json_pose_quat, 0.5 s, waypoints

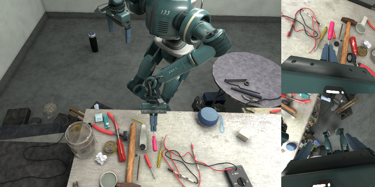R 414 40 1153, 0 0 -100, 0 -100 0, 110. L 539 404 900, 47 52 -72, 75 -66 1, 3. Camera 898 690 1699, -44 -46 -77, -73 69 1
{"right": {"position": [0.414, 0.040, 1.153], "rotation": [0.001, -1.000, 0.000, 0.000], "gripper": 0.110}, "left": {"position": [0.539, 0.404, 0.900], "rotation": [0.150, -0.844, -0.383, -0.344], "gripper": 0.003}}

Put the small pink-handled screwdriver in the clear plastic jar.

{"left": {"position": [0.536, 0.405, 0.927], "rotation": [0.151, -0.844, -0.383, -0.344], "gripper": 0.000}}
